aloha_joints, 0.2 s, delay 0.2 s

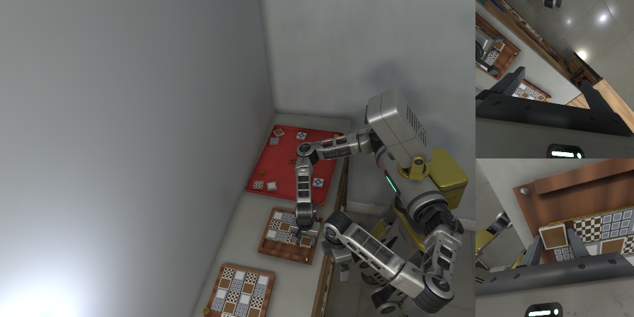R joints 76 21 -87 94 -104 89 14, 430 -40 30, 0 -1 -100, 86 -52 1, 49. L joints 120 50 -92 102 -66 106 -125, 401 221 298, 0 0 -100, 0 100 0, 110. Torso joints 406. Base. Camera 649 830 1466, -2 -71 -71, -97 19 -16
[2.088, 0.873, -1.609, 1.789, -1.160, 1.843, -2.175, 1.00, 1.323, 0.361, -1.524, 1.640, -1.810, 1.552, 0.248, 0.45, 0.406, 0.000, 0.000, 0.000]

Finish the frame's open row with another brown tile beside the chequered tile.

[2.088, 0.874, -1.609, 1.789, -1.160, 1.842, -2.175, 1.00, 1.340, 0.349, -1.545, 1.674, -1.856, 1.565, 0.297, 0.45, 0.406, 0.000, 0.000, 0.000]
